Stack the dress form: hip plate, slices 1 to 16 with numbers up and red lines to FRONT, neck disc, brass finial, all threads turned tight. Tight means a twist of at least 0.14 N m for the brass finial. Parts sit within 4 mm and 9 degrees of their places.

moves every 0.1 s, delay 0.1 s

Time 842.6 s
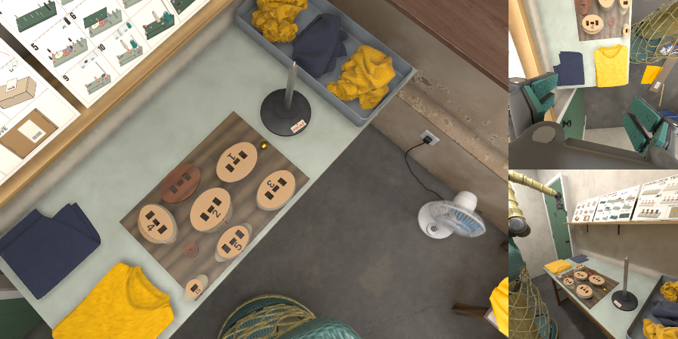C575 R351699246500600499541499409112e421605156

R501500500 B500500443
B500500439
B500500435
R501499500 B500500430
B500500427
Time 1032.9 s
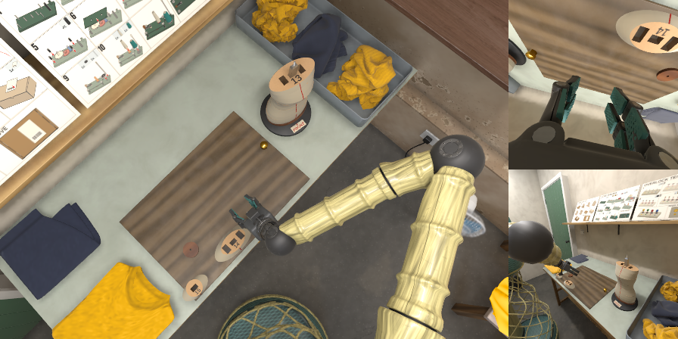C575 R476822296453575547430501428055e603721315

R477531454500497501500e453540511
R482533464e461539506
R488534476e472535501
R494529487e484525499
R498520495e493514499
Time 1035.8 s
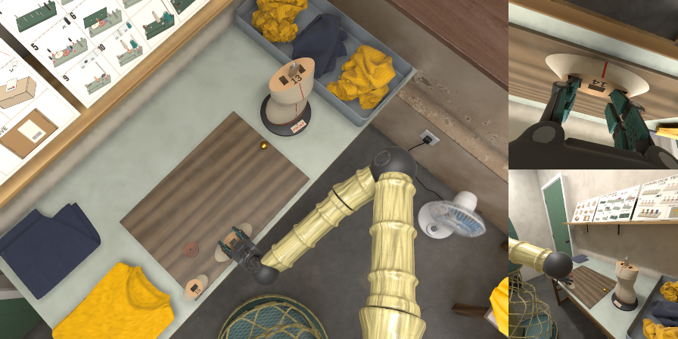C575 R467854277450574545433500426055e577752318

R500500500500500500490
R499496500500500500490
R499490500500500500490
R500481500
R500472499e505484503
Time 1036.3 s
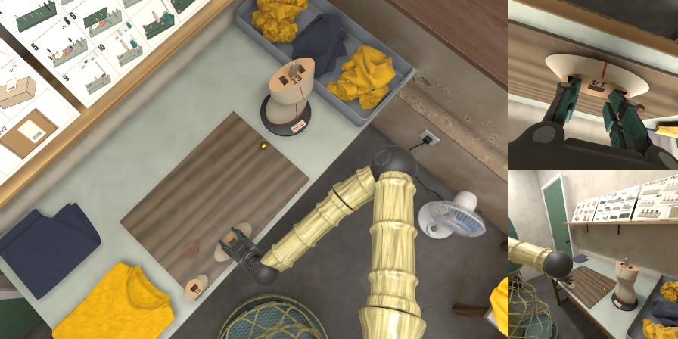C575 R466852277450574545433500426046e577751318

R500461502e509476504
R502451508e515465504
R506447517e522455502
R509449527e530451498
R512454536e540454492
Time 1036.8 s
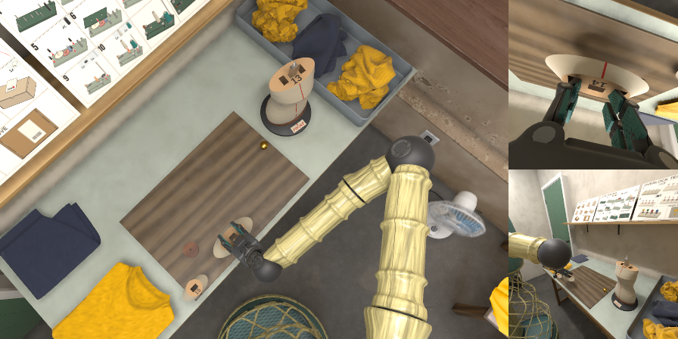C575 R468830281450574544433500426046e584735320

R515458542e544456487
R516460545500501500500
R516460546
R516461545500502499500e537465481
R517461545e534471479
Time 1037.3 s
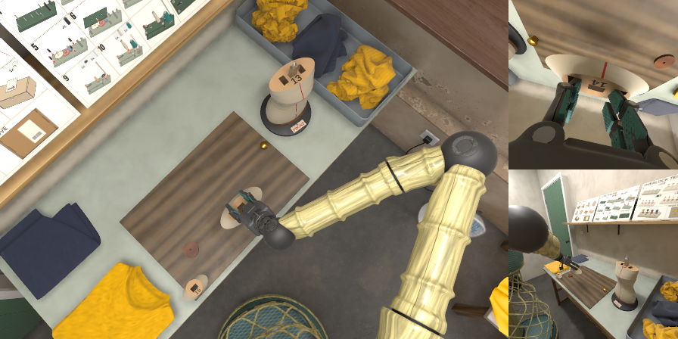C575 R476807303450574545433500426046e607710313

R517461545500502500500e531475478
R516462545500503500500
R516462545
R516461545500503499500
R516461544500503500500e517483484
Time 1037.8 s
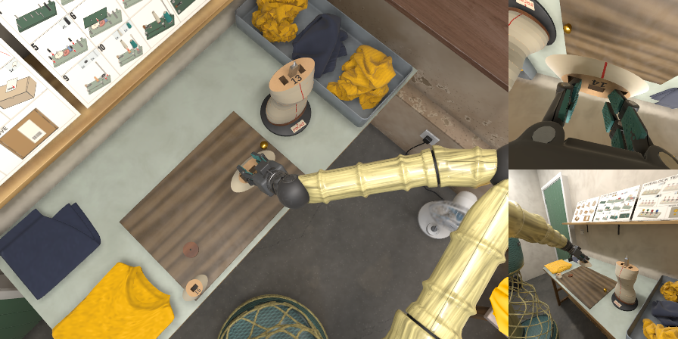C575 R485786328452575546430500429046e623696302

R515462545500503500500e513486487
R516463546501504500500e510487489
R517466548501504500500e507488491
R518470549500504499500e506490493
R520474551500504499500
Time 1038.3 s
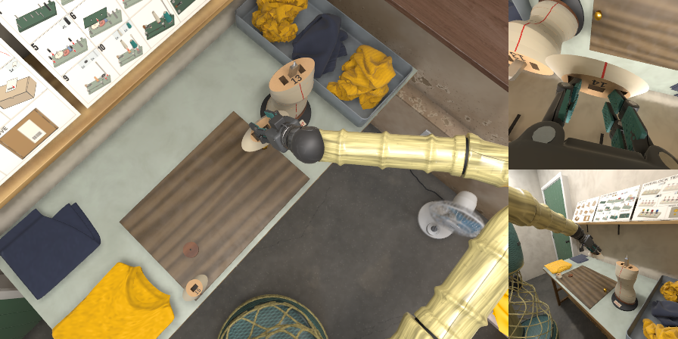C575 R493766354455574549426500433046e630688294

R521480553501504500500
R521485554501504500500
R522491554500504500500
R522495554e493502506
R520498549
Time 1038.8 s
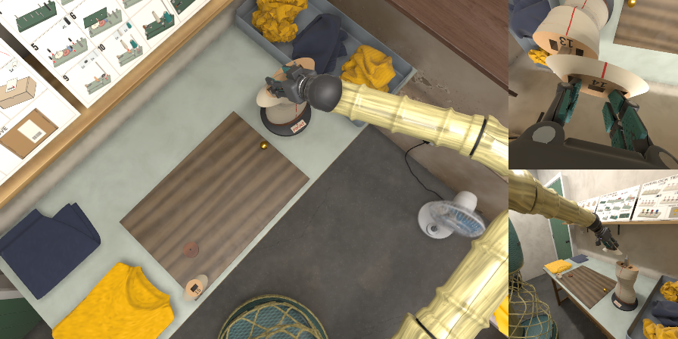C575 R505756384459575552421500438046e629684294

R518501540501501500500
R513502529
R507505518
R503505508
R501502502
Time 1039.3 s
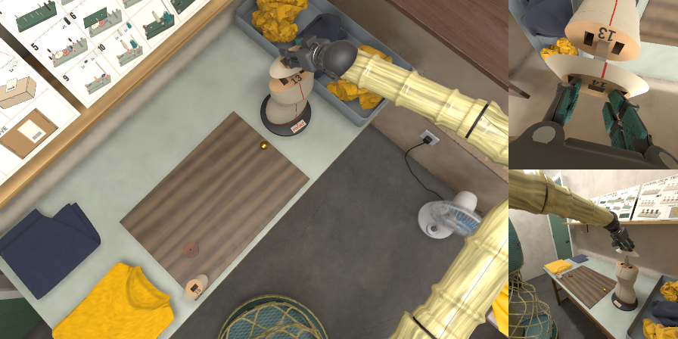C575 R513756404459574553421500439046e626686297

hold
R499499499
hold
hold
hold
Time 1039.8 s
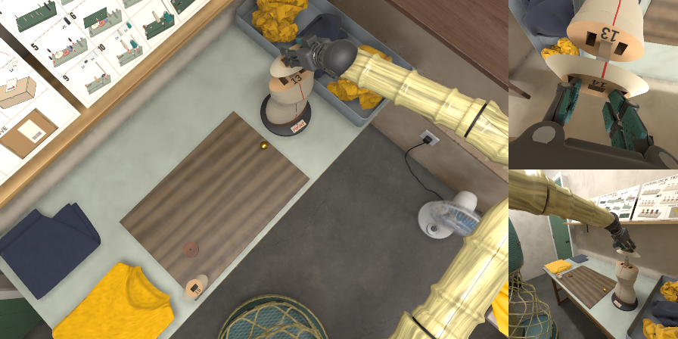C575 R513757405459574553420500439046e625686298

R499499498
hold
hold
hold
R499507499
R500514499
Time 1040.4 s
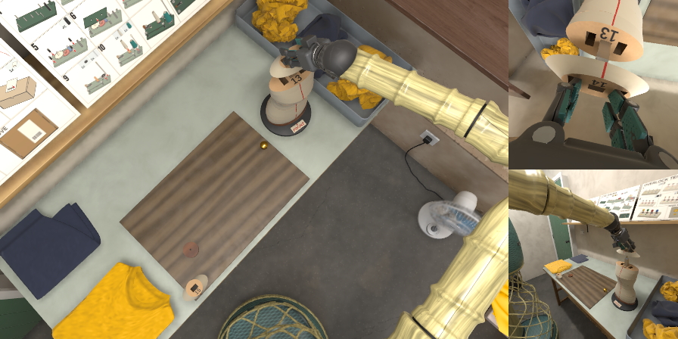C575 R513757405459574553420500439046e625686298

R500517499
R500516500
R499513499
R499511499
R499515499500500499500
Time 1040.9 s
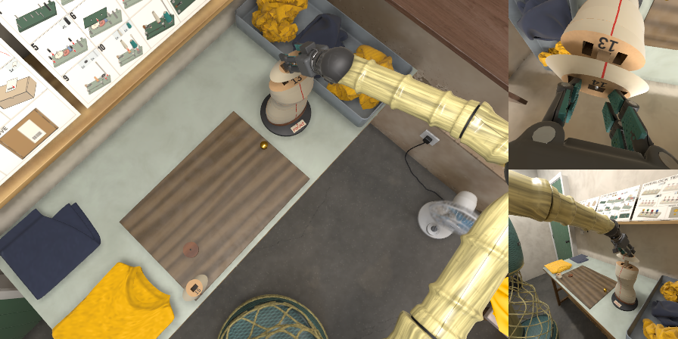C575 R513765405459574553420500439046e625688299

R499521499
R499525499
R499525499
R499519499e498510504
R499511499
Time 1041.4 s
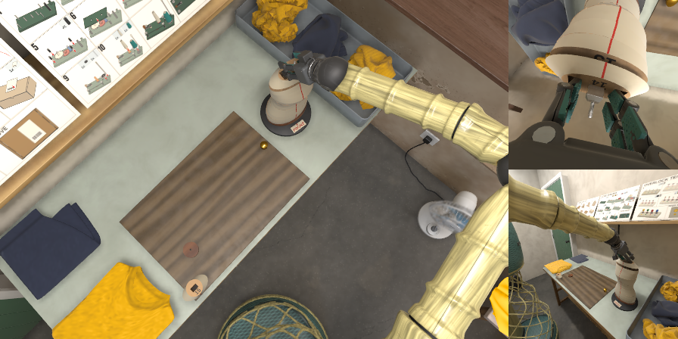C575 R513776405460575553421500439046e622691301

hold
R499501499
hold
hold
R499501500500500500510
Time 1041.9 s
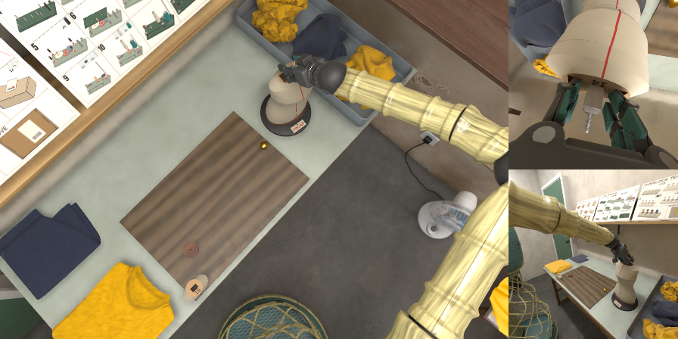C575 R513780404460574553420500439046e622693302

R499501500500500500508
hold
R499499499
R502496496
R505491493
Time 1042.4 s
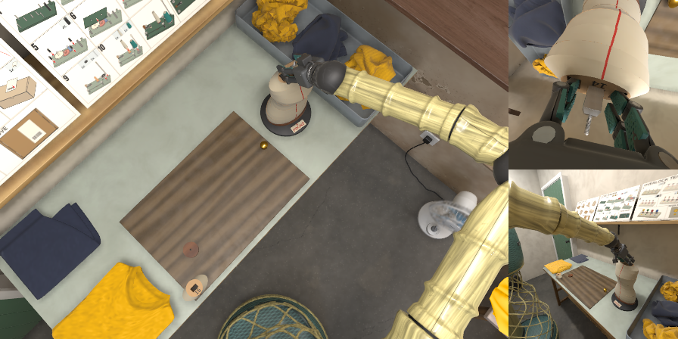C575 R513780404459574553421500439055e622693302

R508484489
R510478485
R512474476
R512470465499501499500
R504478456498503499500
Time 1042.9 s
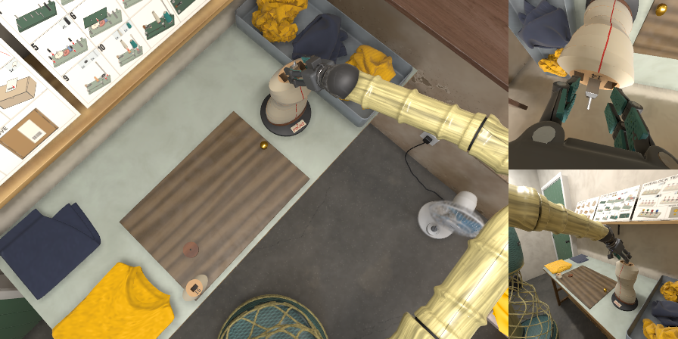C575 R518771397459574554420500439055e631691295

R488497449497506498500
R474514448496509497500e494499505
R469522449494512497500
R469525449493514497500
R470524448493514497500
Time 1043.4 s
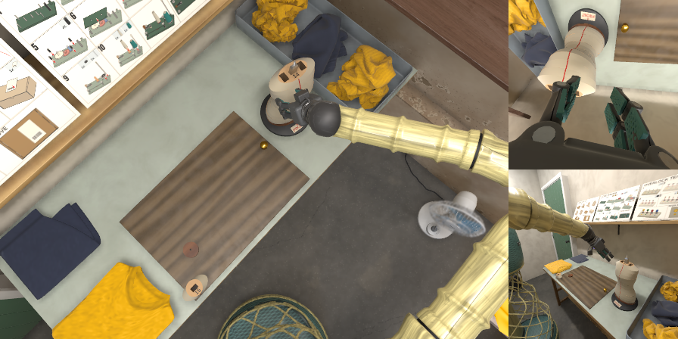C575 R512771371470579554413500451055e634691292

R469523448493514497500e461490526
R468524449492515497500e455492528
R468524449492515498500e453493527
R468524449492514498500e448497527
R469524448491514499500
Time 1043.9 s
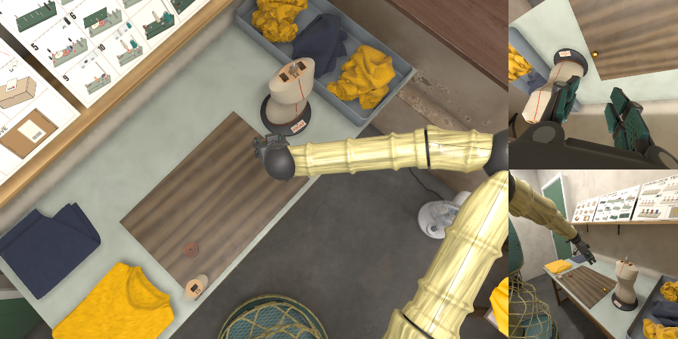C575 R496784343488587548403500477055e613686305

R469525448491515499500
R469524449492515500500
R469524449492514500500e447510519
R469523448491514501500e450517517
R470524448491514502500e449519514
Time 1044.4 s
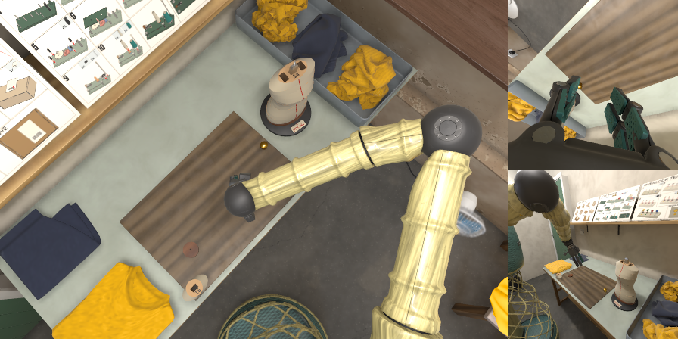C575 R479799311503594535400500508055e583687318

R470524449492515502500e452521513
R470524449492515502500e452525510
R469524449492514503500e453527507
R469524449492514504500e456529505
R470523449492514504500e459533503
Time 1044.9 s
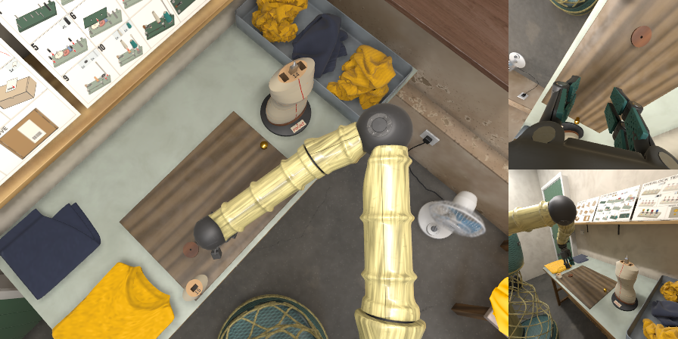C575 R463812283508598519406500535055e555700324

R470524449492515504500
R469524449493515505500
R469524450493514505500
R469524450494512505500e465540495
R470525450495511505500e462541491
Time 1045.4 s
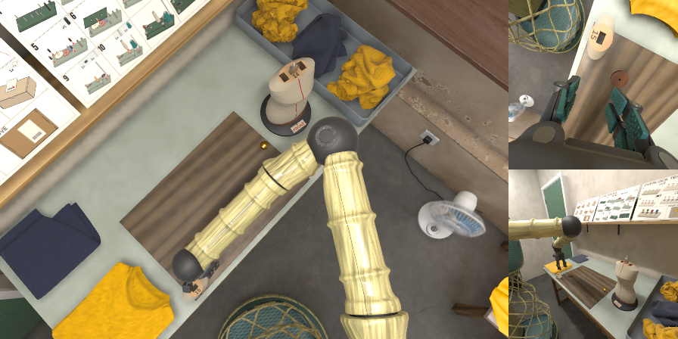C575 R448823258505600506418501558055e531717324

R474527456497508504500e465538490
R481532469498504503500
R488532481
R495526492
R498516498500500501500
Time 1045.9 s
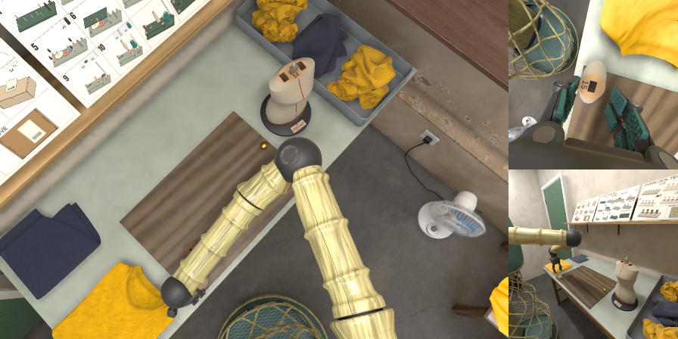C575 R436840237501600500426501568055e514737318

hold
R500501501
hold
hold
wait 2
R501500502
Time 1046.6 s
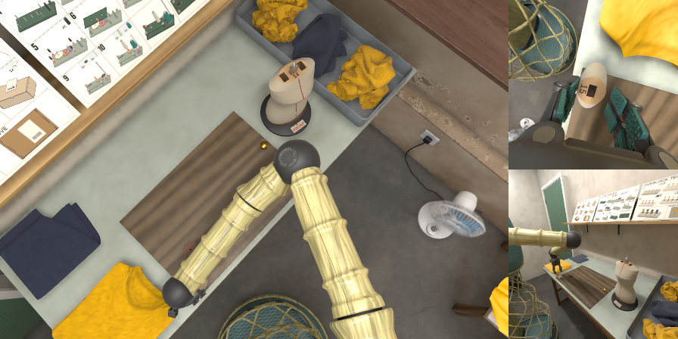C575 R436843236500600500426500568055e513740317

hold
hold
hold
R500506499500500500525
R501513499500499500500
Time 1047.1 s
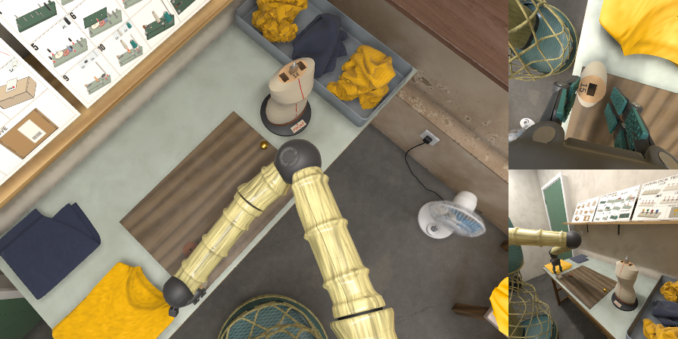C575 R436843237500600500426500568055e514739318

R502518499
R502519499500499500500e502514498
R502517499
R501512500
R500506500
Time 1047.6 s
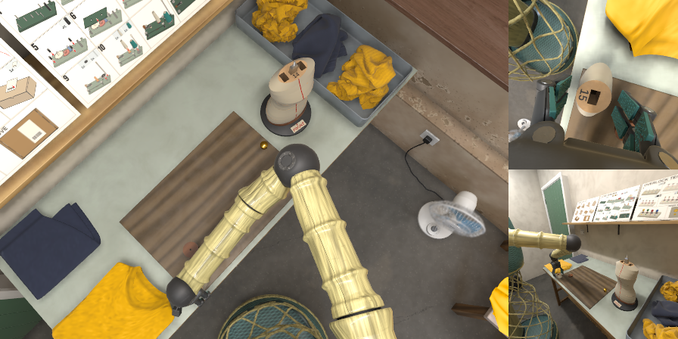C575 R437852237500600500425500567080e514745316

R500502500
hold
hold
R500500500500500500460
R499500500500500500460
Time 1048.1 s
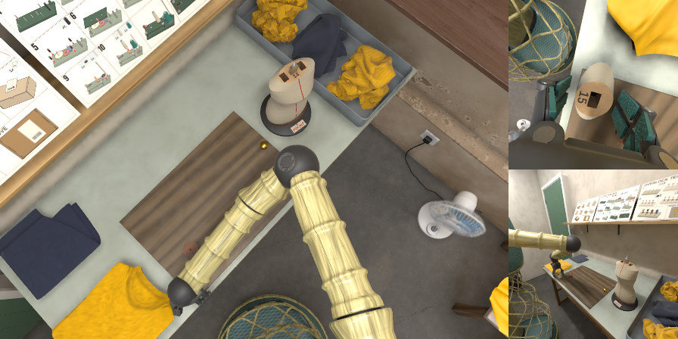C575 R437854237500600500425500567080e513746316

R499500500500500500460
R500499499500500500460
R500498499500500500490
R500493500500500500490
R500486500500500500490
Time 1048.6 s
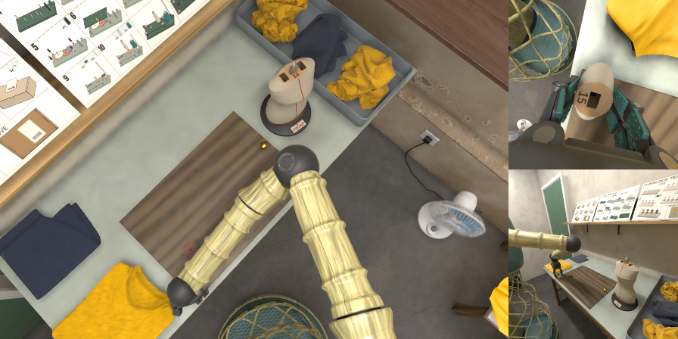C575 R437853237500600500425500567057e513746316

R500475500
R500465500e503479505
R500453499e504472506
R499444499e503465506
R499439500e505461506
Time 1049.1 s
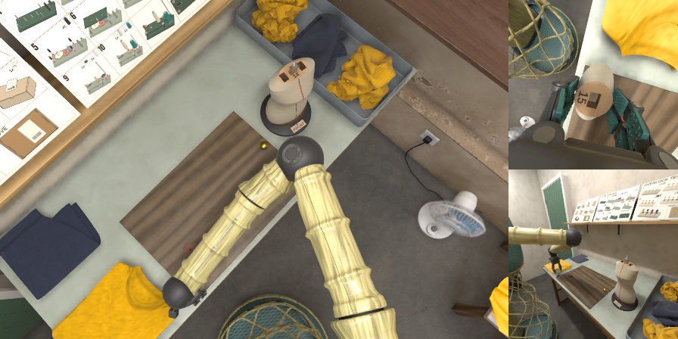C575 R437837237500600500425500567057e515736319

R500437500e506458505
R501437501
R502437504e511458503
R504437508e519460504
R506439513e525462504
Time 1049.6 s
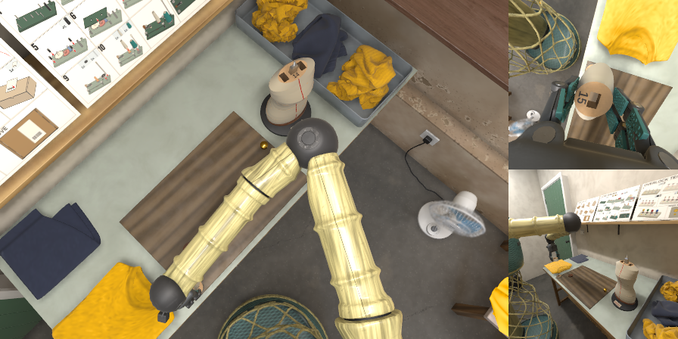C575 R438800238500600500425500567057e519713321

R509442520e533464504
R513444527e539466502
R516450534
R519456540
R522464547
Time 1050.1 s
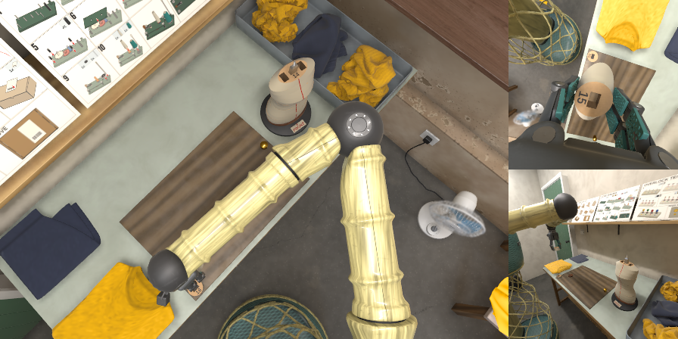C575 R444770253500600500425500567057e538694322

R524472551e556494499
R526480554
R527486557500501500500
R527492558500502500500
R528496557500503499500e545509493
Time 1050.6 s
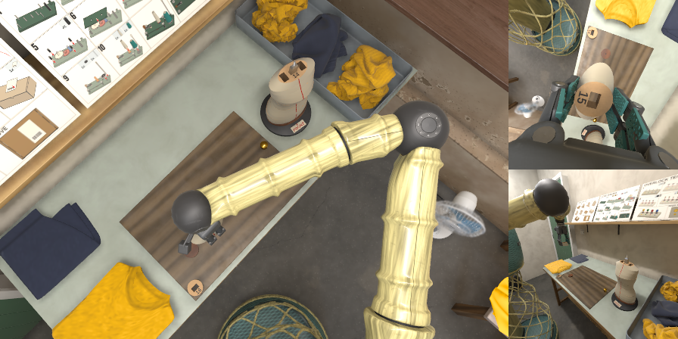C575 R457758281499600499426500567057e569690321

R528500557501503499500e542512493
R527502558501503499500
R527502558501503499500
R527502558501503500500
R528502557501503500500
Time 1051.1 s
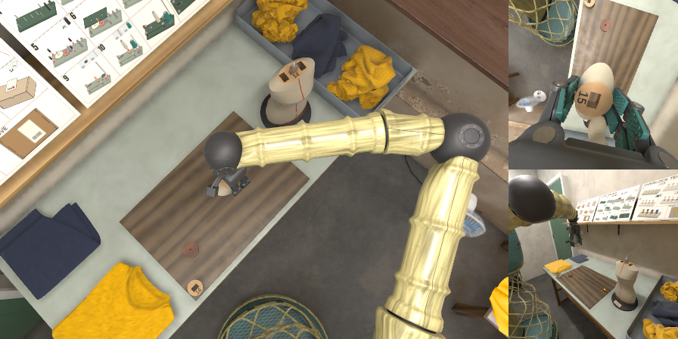C575 R472758313500600499429500571057e591695317

R528502557501503499500e522509493
R527502558501503499500
R526502558500503500500
R527502558500503500500
R527502557501503499500
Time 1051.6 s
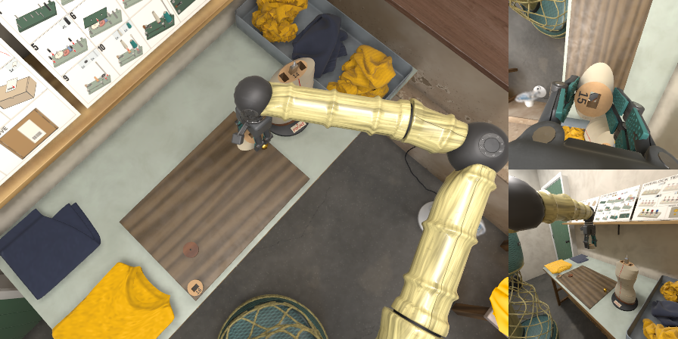C575 R486759345499600498433501575057e603699313

R527502557502503499500e504505499
R527501557501503500500e502506500
R527502557501503500500e499504501
R527502557501503500500e495504503
R527502556501503499500
